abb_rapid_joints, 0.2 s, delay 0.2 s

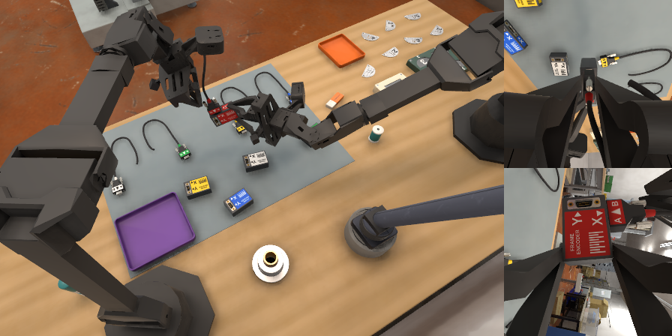R joints 76 44 72 76 -47 20, 366 132 135, 86 48 -15, 5 21 98, 39. L joints 31 8 88 17 80 -79, 386 203 191, -8 -30 -95, 96 -30 1, 12. Camera -88 302 678, 47 -21 -86, -48 -88 -5
T_ROB_R: MoveAbsJ [75.5,44.2,72.4,76.4,-47.3,19.6], vmax, fine, tool0;
T_ROB_R: g_MoveTo 39.2;
T_ROB_L: MoveAbsJ [31.1,8.0,87.7,17.5,79.6,-78.7], vmax, fine, tool0;
T_ROB_L: g_MoveTo 12.5;

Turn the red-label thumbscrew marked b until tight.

T_ROB_R: g_MoveTo 29.2;
T_ROB_L: MoveAbsJ [24.6,1.1,92.5,15.4,77.3,-79.3], vmax, fine, tool0;
T_ROB_L: g_MoveTo 25.5;
